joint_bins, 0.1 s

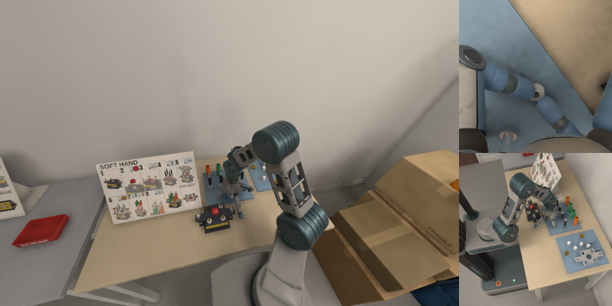R joints 39 -67 28 123 0 27 -72, 485 55 1, 3 1 -100, -18 98 0, 11, tips 0 -14 128, 124 0 138, 0 15 128, -124 0 138. Torso joints 588. Base. Camera 22 149 748, 74 -13 -67, -17 -99 0

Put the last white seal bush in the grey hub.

128 128 128 128 128 128 128 0 128 129 128 126 128 130 128 126 127 130 128 129 128 128 128 128
